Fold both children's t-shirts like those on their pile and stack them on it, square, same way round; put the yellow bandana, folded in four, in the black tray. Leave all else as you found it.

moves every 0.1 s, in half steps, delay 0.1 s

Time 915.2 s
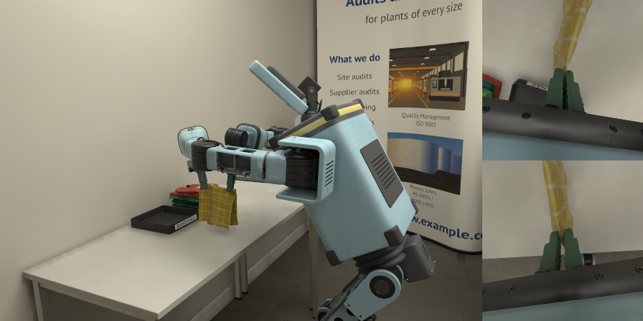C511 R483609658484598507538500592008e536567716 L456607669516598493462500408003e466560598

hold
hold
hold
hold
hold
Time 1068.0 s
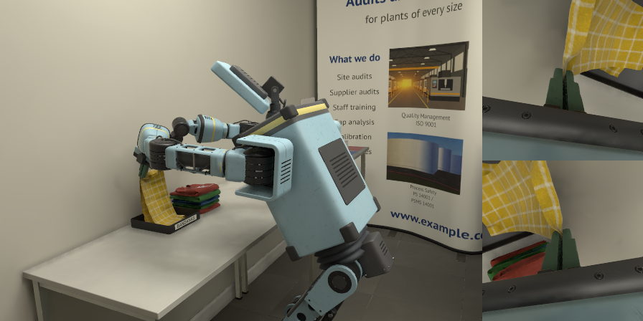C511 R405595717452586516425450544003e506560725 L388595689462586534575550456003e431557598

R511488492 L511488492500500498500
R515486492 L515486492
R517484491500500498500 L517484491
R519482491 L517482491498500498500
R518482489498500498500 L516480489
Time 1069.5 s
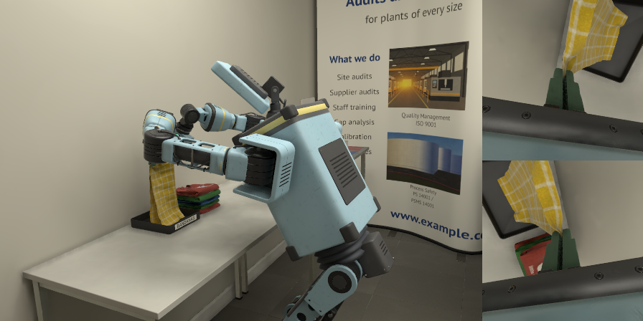C511 R419581709455588514424454545003e512552731 L402581681465588532576546455003e429549589

R519482491 L518482489
R521482491498500498500 L520482489500500498500
R520484489497500496500 L520484489500500498500
R520486489 L520486489497500496500
R520490489500500498500 L520488489
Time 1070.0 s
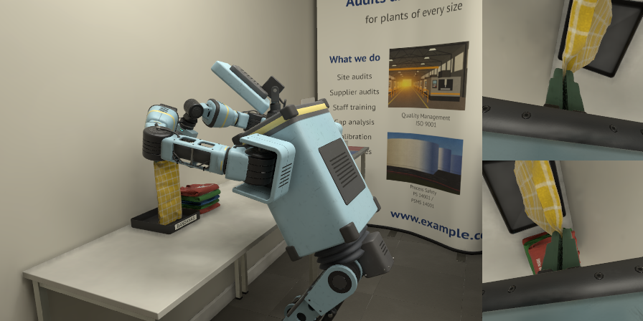C511 R424576706457589513423456546003e514550732 L407577678467589531577544455003e429546587

R522492488 L520490489
R522494488500500498500 L522492486500500498500
R522492486497500496500 L522494486
R522494486 L522494488498500498500
R522496488 L522496488498500498500
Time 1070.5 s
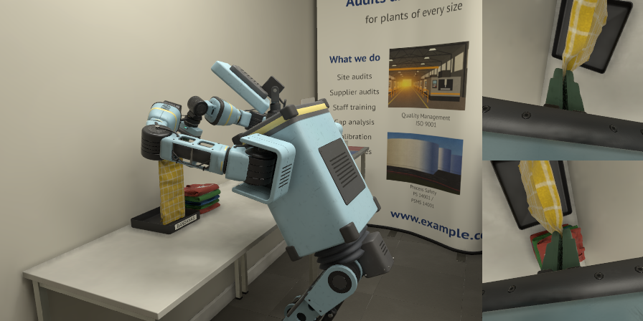C511 R430574703459590512422458546003e516549734 L413575675469590530578543454003e429545584

R522498488500500498500 L520496489e501488492
R518498489 L516496489500500498500
R515498492500500498500 L515498492
R513498494 L513500494500500498500
R509500494 L509500494
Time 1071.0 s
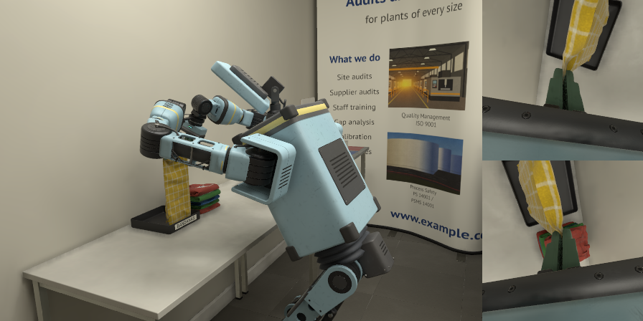C511 R435574700460591512421459546003e518549735 L418574672470591530579541454003e429544582

R507500495 L507500495
hold
hold
hold
hold
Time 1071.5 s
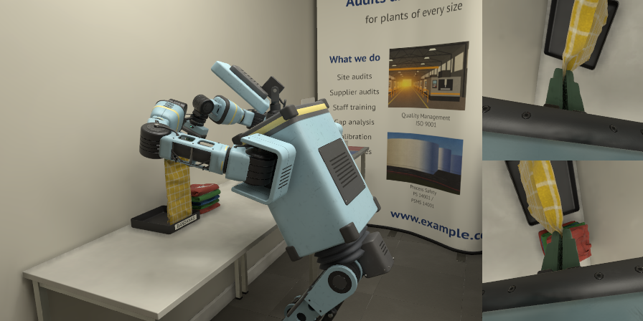C511 R436574700460591512421459546003e518549735 L419574672470591530579541454003e429544582

hold
R500500500
hold
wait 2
R500504500 L500504500
R500508500 L500508500
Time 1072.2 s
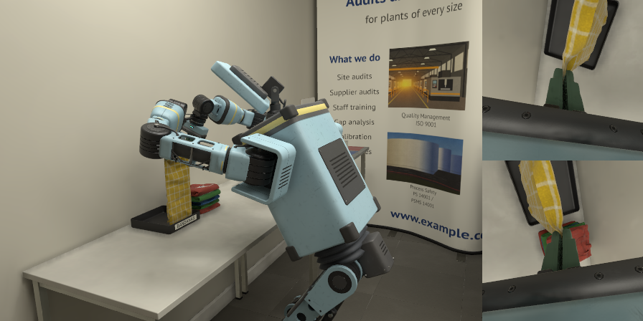C511 R436574700460591512421459546003e518549735 L419574672470591530579541454003e429544582

R500512502e503500504 L500512500
R498514502e505500503 L500514502
R498518502 L498518502
R496520503 L498522502
R495520505 L496524503
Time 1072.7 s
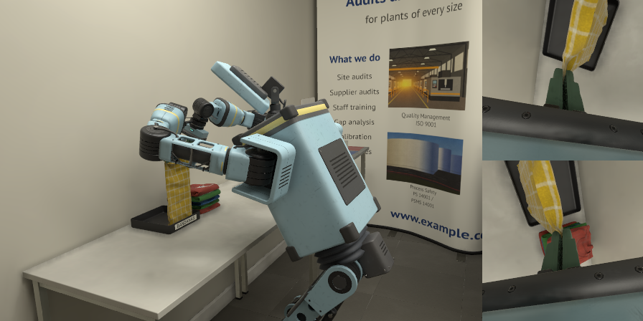C511 R436578700460591512421459546003e518550736 L419579672470591530579541454003e428546582

R493522505 L494524503
R489520508 L491522506
R483518509500500502500 L485520508500500502500
R480518511 L482520513
R480518511 L480518513
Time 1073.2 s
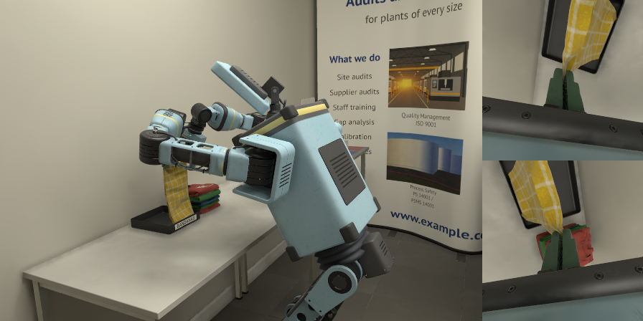C511 R432584702459590512422458546003e517554736 L416585674470591530579541454003e428550583

R480518511500500502500 L480518511502500502500
R480518511 L480518511
R482518511 L480520511
R482518511502500502500 L482518511500500502500
R482518511 L482520511
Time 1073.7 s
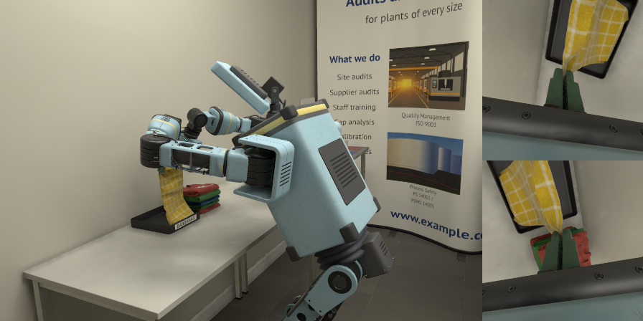C511 R427589705458590513422457546003e516556735 L410589677469590530578543454003e427553585

R482518511 L482520511
R481518509 L482518511
R481518509500500502500 L482518511502500502500e501504506
R481518509 L482520511
R481518509 L481518509
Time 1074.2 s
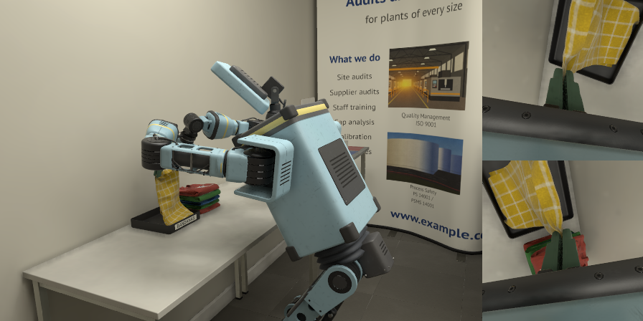C511 R422594708457589513423456546003e514559734 L405595680468589531578544455003e428555587

R481518509500500502500 L483520509500500502500
R483518509 L481520509
R483520509 L484520511
R483518509 L483520509500500502500
R483518509502500502500 L485520508
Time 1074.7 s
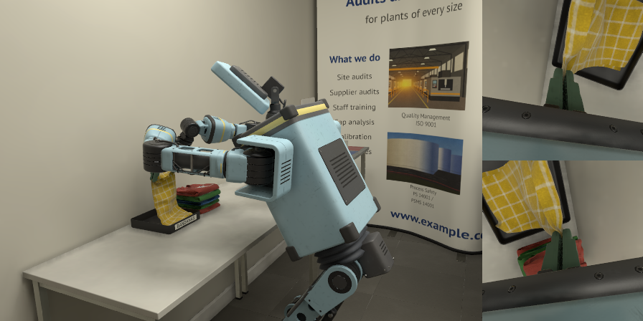C511 R417599710457589513423456546003e512562732 L400600683467589531577545455003e428558590

R487516508 L485516508
R489514506 L489514506
R490510504 L490512504
R492508503 L492508503502500502500
R494506503 L494506503
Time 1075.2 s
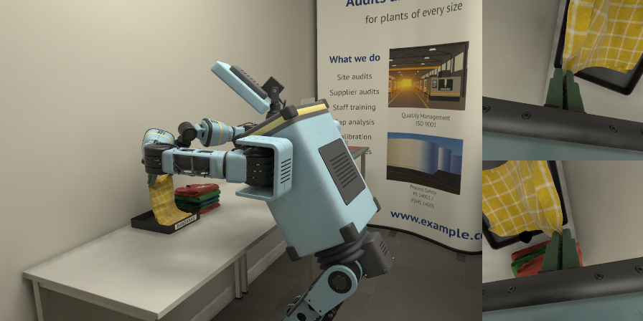C511 R414602712456589514423455545003e510564730 L397604684466589532577545455003e429560591

hold
hold
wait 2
R498500500 L498500500
R496500503 L494500503
R492500503 L493500505
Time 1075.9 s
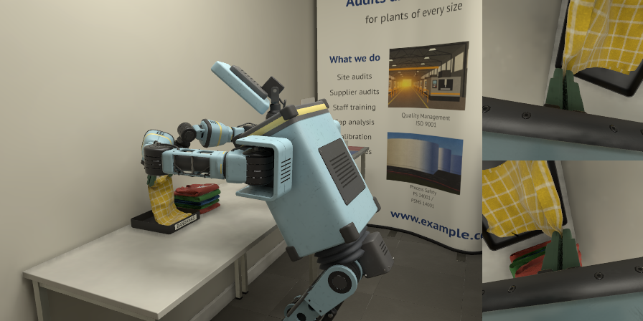C511 R414603712456589514423455545003e510564730 L396604684466588532577546455003e429561592

R489502506500500502500 L491500506
R487502506e495494495 L489502506
R487502506 L487502506
R487498506 L487500506
R487500506 L485498507
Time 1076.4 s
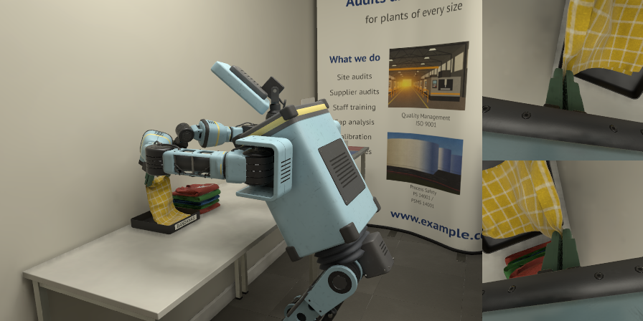C511 R410603714456588514423454545003e508563728 L393604686466588532577546455003e429561594

R485502507 L485500507
R485502507500500502500 L487500508
R487500506 L489500508500500502500
R487500506 L487500506
R487500506 L487502506
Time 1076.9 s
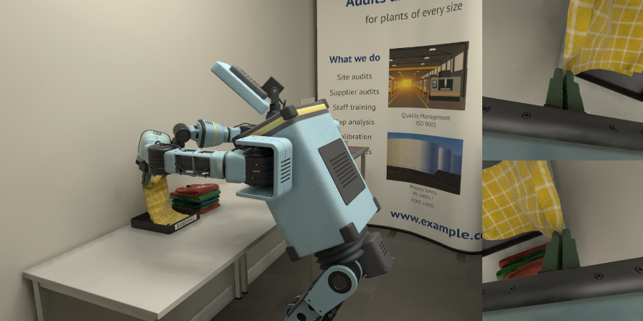C511 R407603716455588514424454545003e506563725 L389604688465588532576547455003e431562597

R487502506 L487502506
R487502506 L487500506
R489500506500500502500 L489500506
R490500504 L490500504
R494500503 L494500503
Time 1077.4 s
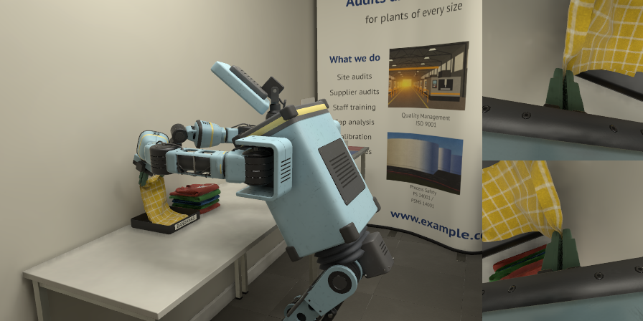C511 R404604717454588514424453545003e504564723 L386604689465588532576547455003e432562600

hold
hold
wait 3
R502498500 L502498500
R504494497 L506494497
R507490495 L507488495
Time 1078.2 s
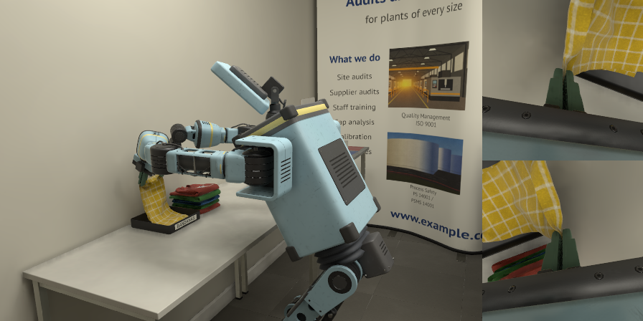C511 R404603717454588514424453545003e504563723 L386604689465588532576547455003e432562600

R511488494 L509486494
R513486494500500498500 L513484492e495484485
R517484491 L517482491
R518482489 L516478489
R518482489 L518478489500500498500
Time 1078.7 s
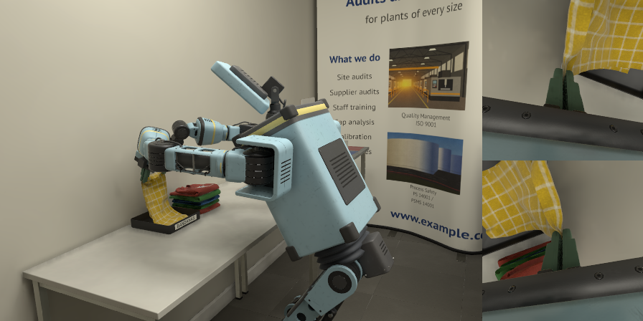C511 R407599715455588514424454545003e506561726 L390599687465588532576547455003e430559596

R519480491500500498500 L518476489
R520480489 L518478489
R520480489 L521480491
R520480489 L520480489500502498500
R520480489 L520478489
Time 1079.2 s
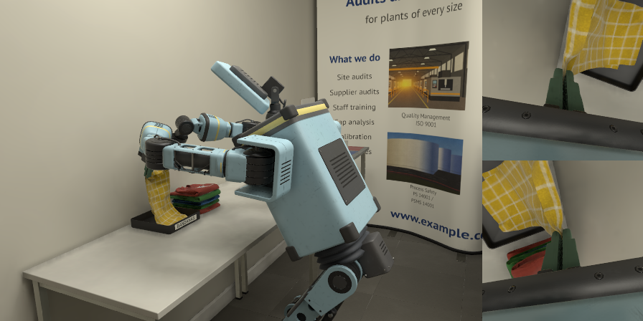C511 R413594712456588514423454545003e509559729 L396594684466588532577546455003e429556592

R520480489498500498500 L518478489498500498500
R520482489 L520480489
R521482491500500498500e507484507 L520480489
R520482489e511482508 L520480487
R520482487 L520478487500500498500
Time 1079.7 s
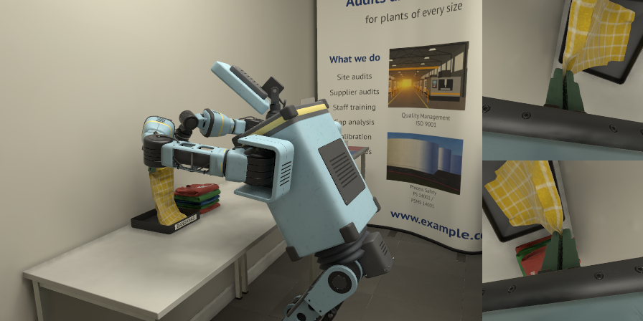C511 R418588709457589514423455546003e511556731 L401588681467589531577545454003e429553589

R522482486498500498500 L520480489
R522484488 L520482489
R523484490 L522482488
R522484488500500498500 L522480488498500498500e500482490
R522486488 L520482489
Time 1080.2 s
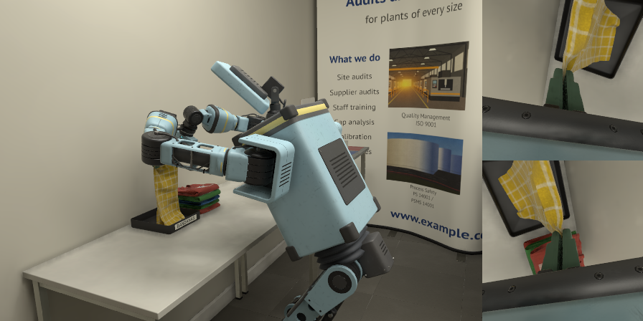C511 R424584706458590513422457546003e514554733 L407583678468590531577544454003e428549586

R520488489500500498500 L518484489
R517490491 L517490491500500498500
R513490492 L515490492
R509494494 L511492494
R507496495 L508494497
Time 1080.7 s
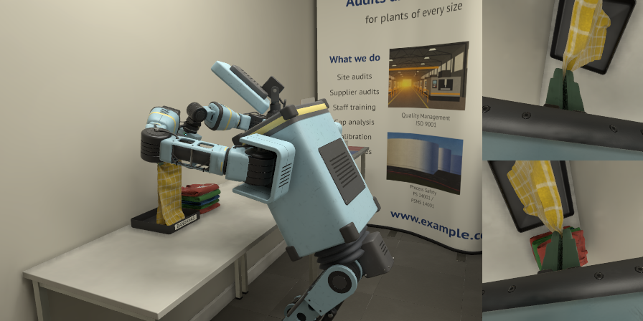C511 R428581703458590513422457546003e515552734 L411580675469590531578542454003e428547584

hold
hold
L500500500
R500500500
hold
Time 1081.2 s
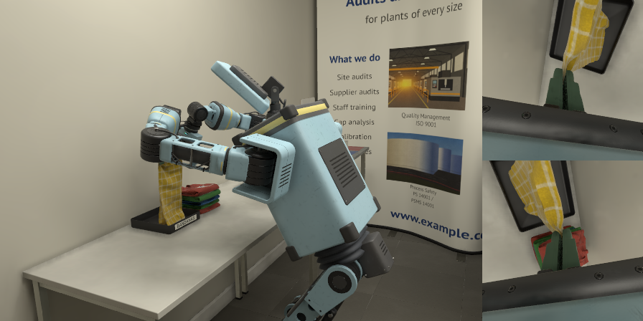C511 R429581703458590513422457546003e516552734 L412579675469590531578542454003e428547584

hold
hold
R500496500 L500496500
R502490500 L502490498
R504484497500500498500 L504484497
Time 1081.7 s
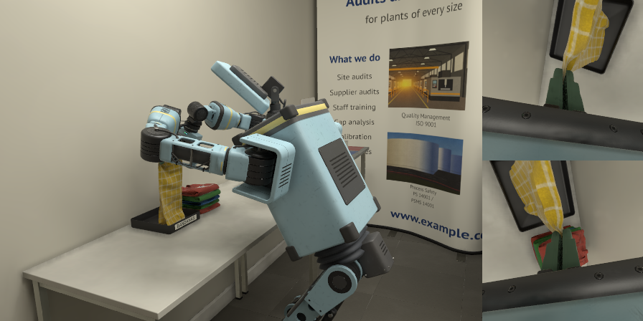C511 R429580703458590513422457546003e516552734 L412578675469590531578542454003e428547584

R504480497 L506480497
R504476497 L506478497500500498500
R506472497 L508476497
R509470494498500500500 L509474494
R513472492 L513474492498500500500
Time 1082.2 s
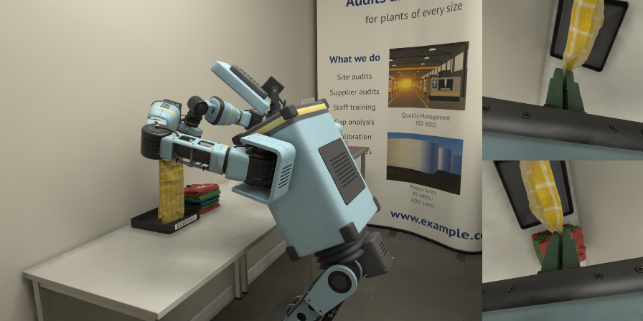C511 R430573702459590512422458546003e515548733 L414572674470590530578542454003e429544584

R515476492500500498500 L515478490498500498500
R515480492 L518486489
R518486489500500498500 L520492487500500498500
R522492488497500496500 L524494486497500496500e502486489
R526496486497500496500e509492505 L528494483e500490490
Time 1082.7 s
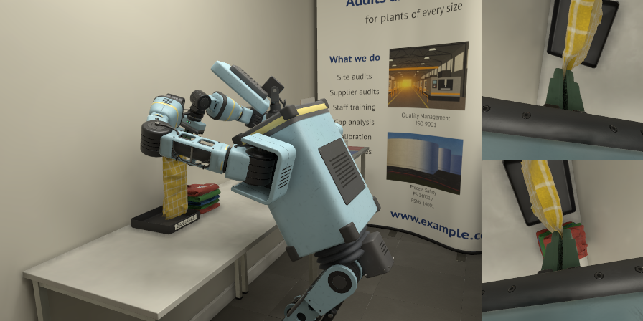C511 R435568699461591511421460547003e517546733 L419569671472591529579539453003e429541582

R530498483497500496500 L531496481497500496500e500492486
R533496480497500496500 L533496480497500496500e498498490
R535498480497500496500 L533498480497500496500e499498492
R535496480497500496500 L533498480497500496500e500492490
R535500478497500494500 L533498478497500496500
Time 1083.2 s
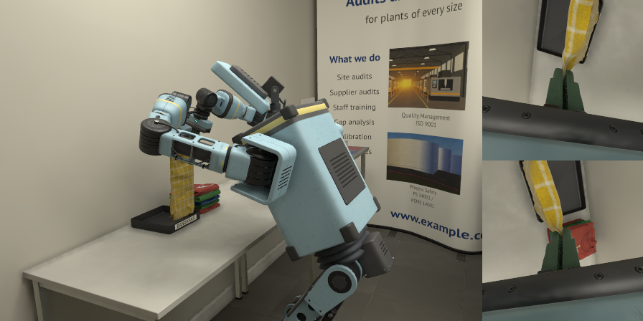C511 R444568694463593509420464548003e519545735 L428568666474593527580536452003e429540579

R535500478 L533500478497500496500
R533500480499500496500 L531500481499500496500
R534500482499500496500 L532502483499500496500
R533502480497500496500 L532504483497500496500
R531504481497500496500 L529504481
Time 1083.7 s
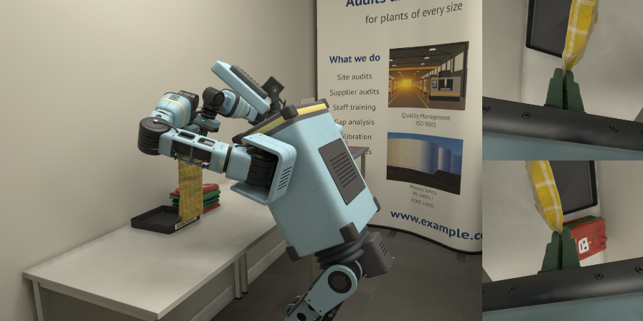C511 R453568689466594508419467548003e521544737 L437568661477594526581533452003e429539576

R531506481 L529504481498500498500
R531506481499500496500 L531506481497500496500
R532508483497500496500e509494505 L532508483
R532510483497500496500e515484506 L530510483497500496500
R532510483e519478507 L529512481
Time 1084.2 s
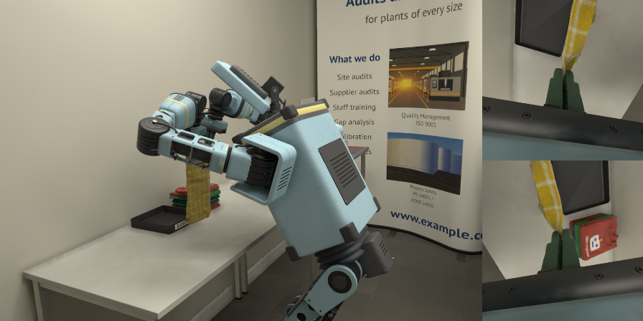C511 R461570684469595506418470549003e523543738 L445570656480595524582530451003e429540574

R531510481499500496500e513486506 L529512481499500496500
R529508481497500496500 L530510483499500496500
R528512483497500496500 L528512483497500496500
R528514485497500496500 L526514484
R526514486 L524514486498500498500
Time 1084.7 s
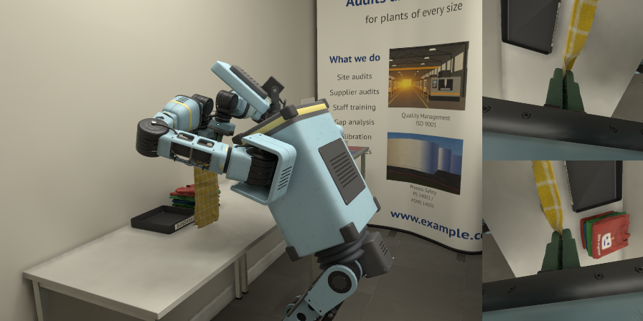C511 R469573679471596505417473549003e525542739 L452574651482596523583527451003e428540573

R524514486499500496500 L522516486497500496500e499500494
R520516489 L520516489
R518516489498500498500 L516514489
R515514492498500498500 L515512492500500498500
R513512494 L513510494
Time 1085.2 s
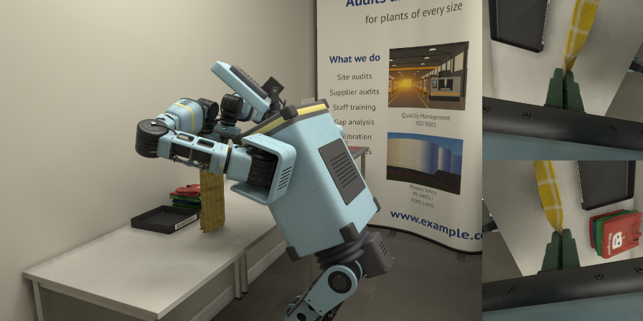C511 R475576676473596503417475550003e525543740 L458577648484596522584525451003e428541572

R509510494500500498500 L509510494
R505506495 L506508497
L504504497498500498500
hold
hold
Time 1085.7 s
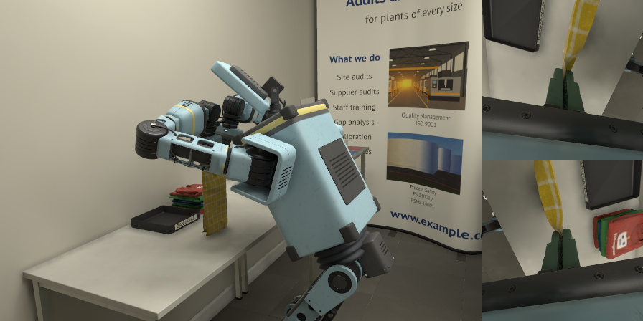C511 R476578675474597503417476550003e525544740 L459579647485597521584524451003e428542572

R500500500
hold
hold
hold
hold
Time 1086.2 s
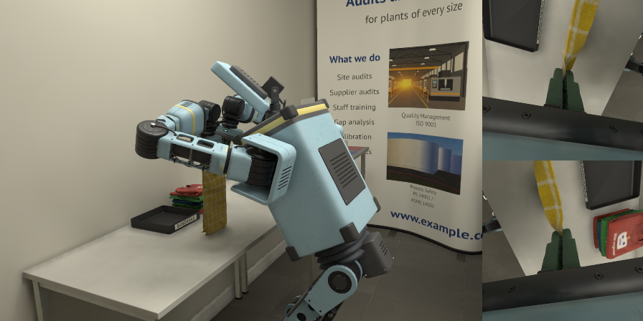C511 R476578675474597503417476550003e525544740 L459579647485597521584524451003e428542572

R498502502 L496500503
R494504503 L492502503502500502500
R491504506 L491506506
R489506506500500502500 L489506506
R485508508 L485508508500500502500
R484508511502500502500 L484508511
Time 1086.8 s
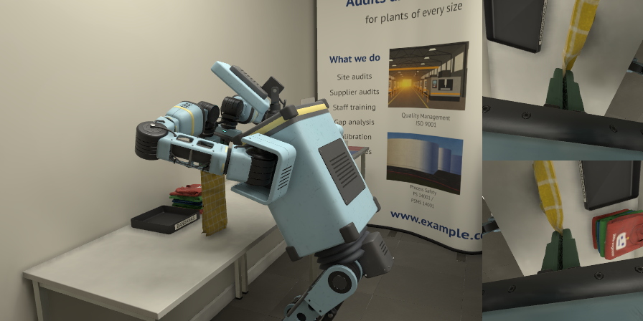C511 R474579676473596504417475550003e525545740 L457580648484596522584525451003e427543572

R480508511503500504500 L482510511502500502500
R478510512 L478510514503500504500
R476512514501500504500 L476510514503500504500
R474510516503500504500e503504504 L476512516
R474510516503500504500e500502502 L474512516503500504500e498508498
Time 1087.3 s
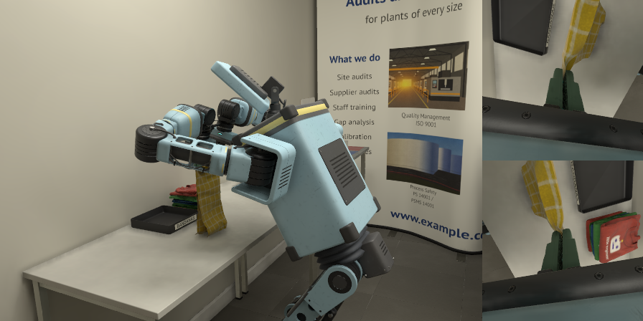C511 R468582680471595505418472549003e525547740 L451583652481595523583528451003e427546572

R472510515e498506500 L472512517e500500502
R472510515501500504500 L472510517503500504500e501502504
R472514517 L472512517
R472510517503500504500 L472510517503500504500
R472508517 L474508516
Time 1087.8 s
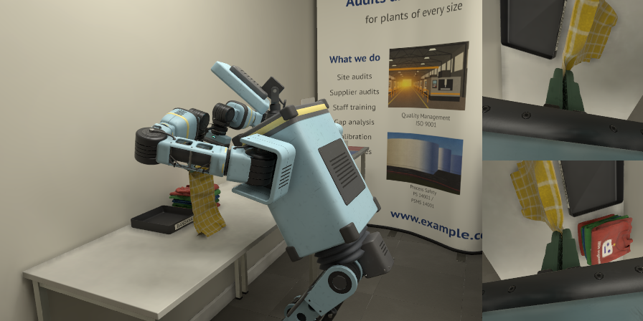C511 R461585684469595506418470549003e524550740 L444586656479595525582531452003e426547573

R474510514503500504500 L474510514501500504500
R472510517 L472510517501500504500
R472510517501500504500 L472510517503500504500
R472510517501500504500 L472510517
R472510517503500504500 L472510517503500504500
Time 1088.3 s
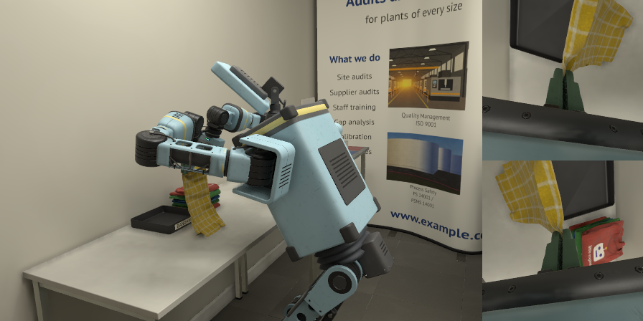C511 R453588688466594508419466548003e523552740 L436588661476594526581534452003e426550575

R472508515 L474510516
R472510515502500502500e495500497 L474510516503500504500
R474510516503500504500 L472510517
R472510517 L472512515
R472510517501500504500 L472512517503500504500
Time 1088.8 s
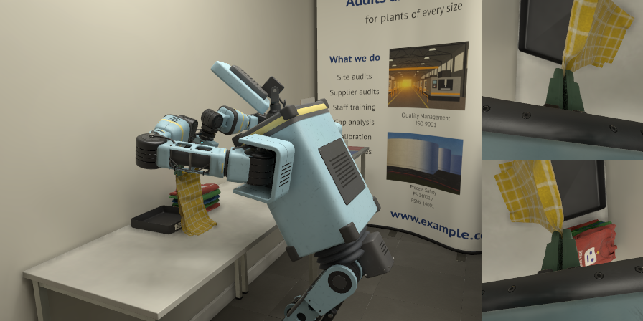C511 R446590693463593510420463547003e521553739 L429591665474593527580536453003e426552576

R472508517 L474510516
R472508517503500504500 L474510516503500504500
R472510515503500504500 L472510517
R472510515 L472510517503500504500
R472510517501500504500 L472508517
